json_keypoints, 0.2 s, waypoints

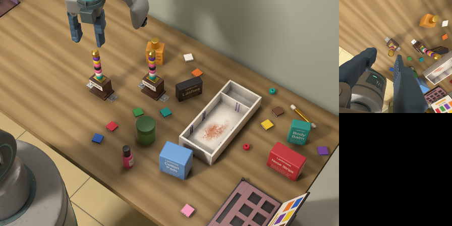R 461 104 217, 1 0 -100, 49 -87 1, 45. Base. Camera -119 -652 1176, 44 39 -81, 66 -75 0
{"arm": {"points": [459.3, 103.9, 337.0, 444.7, 132.4, 216.9, 476.6, 75.4, 217.2]}, "base": [0.0, 0.0, 0.000]}

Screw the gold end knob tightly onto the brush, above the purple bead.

{"arm": {"points": [459.3, 103.2, 364.9, 444.3, 131.6, 244.7, 476.2, 74.6, 245.0]}, "base": [0.1, 0.2, 0.000]}
